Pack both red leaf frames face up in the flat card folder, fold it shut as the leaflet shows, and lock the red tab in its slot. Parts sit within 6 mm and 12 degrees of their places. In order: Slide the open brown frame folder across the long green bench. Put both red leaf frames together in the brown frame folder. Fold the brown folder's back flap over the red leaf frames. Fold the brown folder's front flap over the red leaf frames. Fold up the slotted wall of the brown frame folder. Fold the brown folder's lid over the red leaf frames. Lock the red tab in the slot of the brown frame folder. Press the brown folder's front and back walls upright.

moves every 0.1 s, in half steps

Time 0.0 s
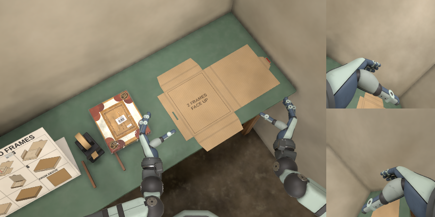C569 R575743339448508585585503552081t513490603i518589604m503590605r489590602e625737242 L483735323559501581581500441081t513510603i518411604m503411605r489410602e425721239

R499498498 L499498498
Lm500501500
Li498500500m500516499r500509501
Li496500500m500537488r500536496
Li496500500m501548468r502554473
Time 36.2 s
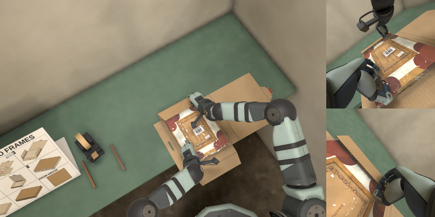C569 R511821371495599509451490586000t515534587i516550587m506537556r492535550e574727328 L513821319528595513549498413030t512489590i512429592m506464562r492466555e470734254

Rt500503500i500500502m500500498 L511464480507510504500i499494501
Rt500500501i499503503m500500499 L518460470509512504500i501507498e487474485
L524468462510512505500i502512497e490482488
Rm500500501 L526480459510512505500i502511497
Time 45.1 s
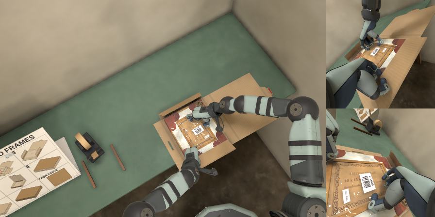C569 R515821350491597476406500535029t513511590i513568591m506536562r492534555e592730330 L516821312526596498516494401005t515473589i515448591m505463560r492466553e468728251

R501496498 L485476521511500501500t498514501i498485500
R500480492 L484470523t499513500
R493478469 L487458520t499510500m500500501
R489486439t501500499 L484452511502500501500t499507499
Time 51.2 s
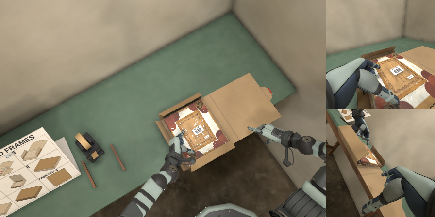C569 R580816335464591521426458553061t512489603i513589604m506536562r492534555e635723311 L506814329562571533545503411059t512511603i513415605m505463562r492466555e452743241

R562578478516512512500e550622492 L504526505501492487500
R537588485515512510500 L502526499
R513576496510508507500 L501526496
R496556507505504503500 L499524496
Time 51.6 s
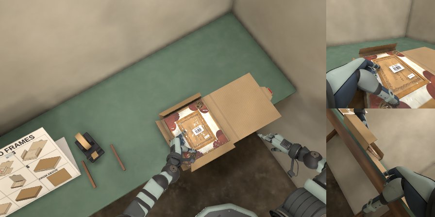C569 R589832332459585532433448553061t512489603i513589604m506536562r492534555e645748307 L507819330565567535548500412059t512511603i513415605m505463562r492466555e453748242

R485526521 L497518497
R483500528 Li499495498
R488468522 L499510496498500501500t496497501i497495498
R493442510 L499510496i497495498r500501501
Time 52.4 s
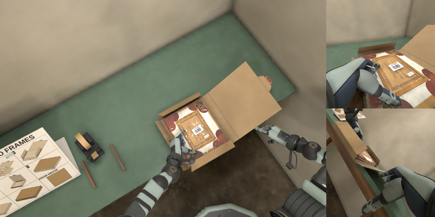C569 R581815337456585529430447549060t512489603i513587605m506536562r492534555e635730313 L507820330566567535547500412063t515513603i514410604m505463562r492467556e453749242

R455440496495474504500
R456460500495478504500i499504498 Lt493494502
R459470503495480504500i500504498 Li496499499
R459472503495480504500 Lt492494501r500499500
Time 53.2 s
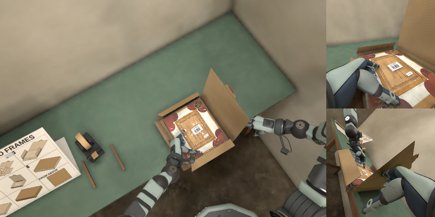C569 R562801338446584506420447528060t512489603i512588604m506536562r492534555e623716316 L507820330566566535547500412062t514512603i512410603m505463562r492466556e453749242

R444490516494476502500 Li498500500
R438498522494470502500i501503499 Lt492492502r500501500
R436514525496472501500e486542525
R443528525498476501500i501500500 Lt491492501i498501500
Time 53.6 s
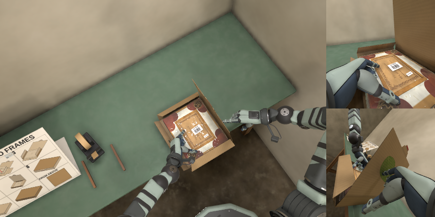C569 R549802342446584491416447514063t512489603i513593602m506536562r492534555e619721320 L507820330566566535547500412062t514511603i513410603m505463562r492466556e453749242

R455540525500482500500
R467548528502486499500i500499501
R480548531501488496500i500498501 Lt491492501i498502500
R492540529500492492500i499496502 L497508497
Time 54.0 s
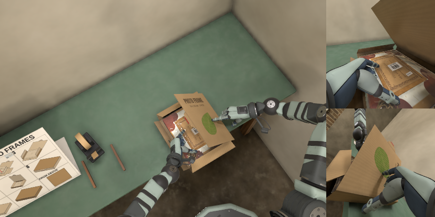C569 R542811349447584484415447503063t512489603i513594602m506536562r492534555e614734326 L507820330566566535547500412062t514511603i512409603m505463562r492467556e453749242

R497524518500496492500i499495502 L494488495i498503501
R499512504i499494502 L489468491
Ri499493503 L465464479i499502501e472478467
R498502494i499493503 L443474460502498501500t503503500i501500500e461482451
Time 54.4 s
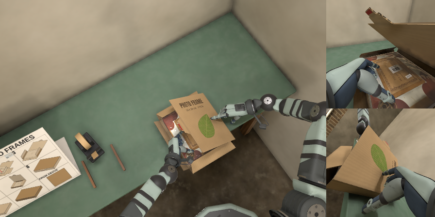C569 R541814351450585483414449502063t512489603i513593602m506536562r492534555e612736328 L505816329565567535548500412054t506504604i511412604m505463562r492467556e450746239

R498502494i500493503 L437490439509494504500t507506499i502499500e455494438
R499504496501500496500i500493502 L442502429517488508500e458510435
R499506496 L447514440522488510500e464534442
L453520459527490509500t502502500
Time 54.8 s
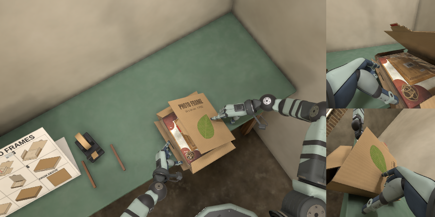C569 R541814351450585483413450501060t512489603i512588604m506536562r492534555e612736328 L490815316559566547554512416060t512509603i512411604m505463562r492467556e441747225

R501506498 L471528477527492507500
R499506496500500494500i501498501 L487530491525492507500
R494510493499502484500 L504516501517488508500
R489514491500504471500 L512500505510484505500
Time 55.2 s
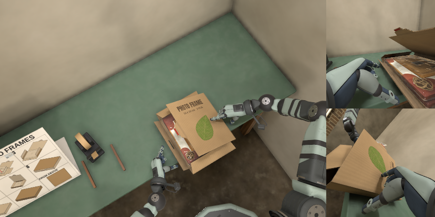C569 R540816351454587483411454502060t512489603i513587605m506536562r492534555e610735328 L486820314551560562558529424061t513511603i513411604m505463562r492467556e441759223

R482514487500506465500i501499500 L516492506507482502500
R477512484500508463500 L512492505505482503500
R474508482499508467500i500501500 L507492502
R474502482499508475500 L504494501502498501500
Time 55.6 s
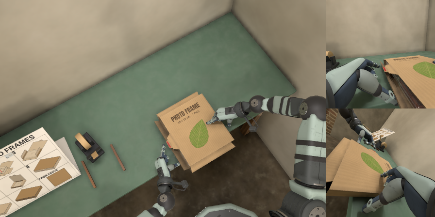C569 R536818349475596484403476507059t512489603i514585605m506536562r492534555e599724328 L488819316543559569566532432061t512511603i513411604m505463562r492467556e443763225

R476504482499508484500i499503499 L504496499502500501500
R477506484499506490500i498502499 L502498499
R485506490500504494500i499502499
Lt502500500
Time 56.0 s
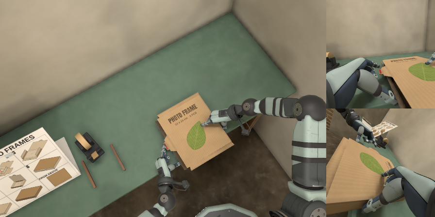C569 R532818346481597485402483512060t512489603i512588604m506536562r492534555e594720327 L489818316542558570566533432061t512511603i513411604m505463562r492467556e443763226

hold
Ri500502499
Lt502500500
R501508496i500503499
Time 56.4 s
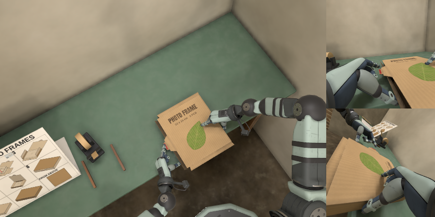C569 R532818346481597485402483512060t512489603i512587604m506536562r492534555e594720327 L489818316542558570565533432061t512511603i513411604m505463562r492467556e443763226

hold
L498500501t502499500
Ri501502499
Ri501500500 Lt502499500
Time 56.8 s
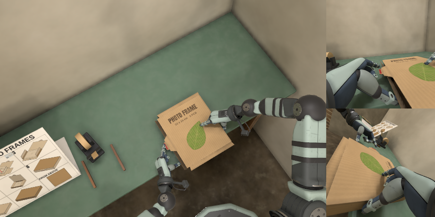C569 R532818346481597485402483512062t512489603i513591603m506536562r492534555e594720327 L489818316542558569565533432061t513511603i513411604m505463562r492467556e443763226

Lt502499500
hold
Lt503500500
Ri500499500 Lt504499500
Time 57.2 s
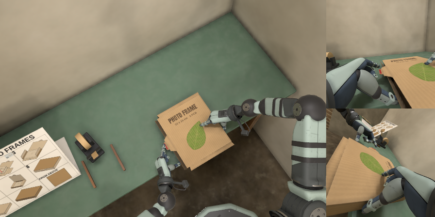C569 R531818346481597485402483512062t512489603i513590603m506536562r492534555e593720327 L489818316542558570565533432060t513510603i513411604m505463562r492467556e443763226

Lt503498500
Lt502497501
Ri501499500 Lt502496501
hold
Lt501497501
Ri501500499
Ri501501499
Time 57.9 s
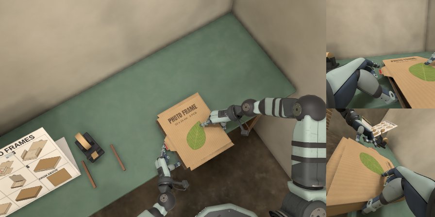C569 R531818346481597485402483512061t512489603i513589604m506536562r492534555e593720327 L489818316542558570565533432057t514507604i513411604m505463562r492467556e443763226

Ri501501499
Ri501501499 Lt501499500
Ri500502499 Lt501500499
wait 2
Ri501502498
hold
Ri501502498
hold
Ri500502498
Lt500499500
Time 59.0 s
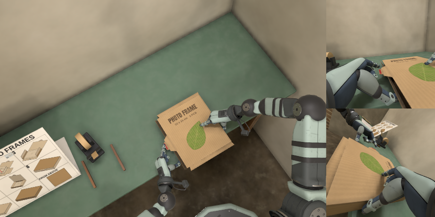C569 R531818346481597485402483512062t512489603i513590603m506536562r492534555e593720327 L489818316542558570566533432057t514507603i513411604m505463562r492467556e443763226

hold
Ri501503498
Ri501503498
Lt501500500
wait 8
Ri500502498
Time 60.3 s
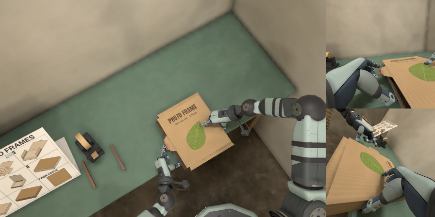C569 R532818346481597485402483512062t512489603i513591603m506536562r492534555e593720327 L489818316542558570566533432057t513507602i513411604m505463562r492467556e443763226

L499500496499502498500
R499506496i500502499 L496500493497510497500
R496506495 L495502491492514494500
L496506495486512487500
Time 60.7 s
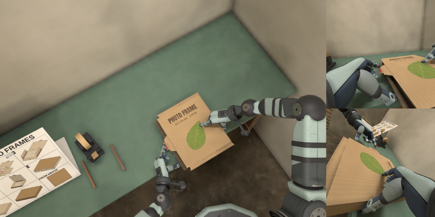C569 R531818346481597485402483512062t512489603i512591603m506536562r492534555e593720327 L488819315549559564562528426057t513506602i513411604m505463562r492467556e442760224

L499510498480508483500t500503501
Ri501501499 L499510498478502481500t499504501
Ri501501499 L500510500481500485500
Rt501501501i501501499 L501506502484504488500
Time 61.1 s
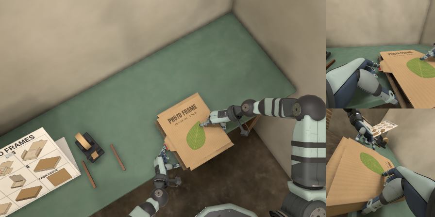C569 R531818346481597485402483512063t512489603i513591603m506536562r492534555e593720327 L489821315558561554562510422061t512510603i513410604m505463562r492467556e441755224

Ri501501499 L502506501489506491500
Rt501502501i501501499 L505504503492504494500
Ri501502499 L510502505497504497500t502500500
L512500505500504500500
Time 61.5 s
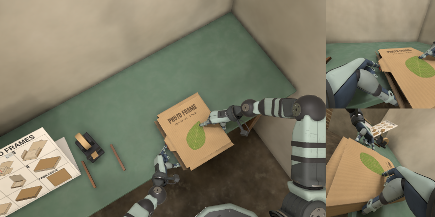C569 R531818346481597485402483512062t512489603i513591603m506536562r492534555e593720327 L490821316562561549560504420061t511510603i512410603m505463562r492467556e441753225

L512498507503504503500
L512496507508504506500i501502501
Rt501503501 L514494504510504507500t504500500
L512492505510502507500i503502501
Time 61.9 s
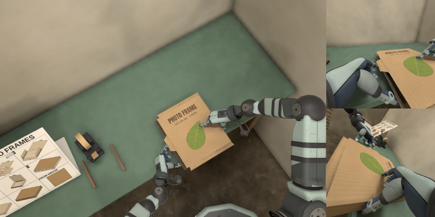C569 R531818346481597485402483512062t512489603i513591603m506536562r492534555e593720327 L491821316559562551558511419061t512511603i510410603m505463562r492467556e442754226

L509490504512502507500e502516499
Rt502503501 L509492502512502507500t503500500i504502501
L507492502510502505500i505503502
L507492502510502505500
